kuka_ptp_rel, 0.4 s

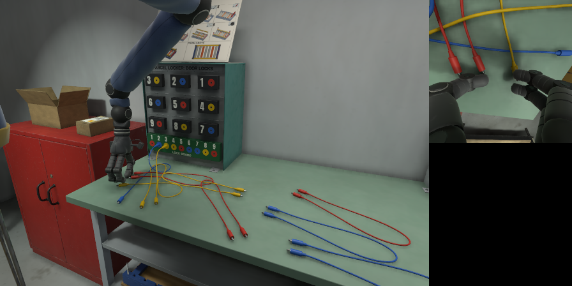R joints 89 1 -127 91 -56 8 -19, 625 99 14, -17 -5 -98, -93 -31 18, 43, tips 0 -33 160, 15 32 161, -15 32 161. Torso joints 852. Base. Camera -42 -608 464, 86 40 -31, 42 -91 1

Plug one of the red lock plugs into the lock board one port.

PTP_REL {A1 1.54, A2 2.44, A3 1.03, A4 1.18, A5 1.55, A6 -1.11, A7 -1.50}
GRIP(24.9)
SET_thumb({thumb_x 0.0, thumb_y 1.1, thumb_z -1.0})
SET_index({index_x 0.0, index_y -0.1, index_z -1.2})
SET_middle({middle_x 0.0, middle_y 0.6, middle_z -0.8})
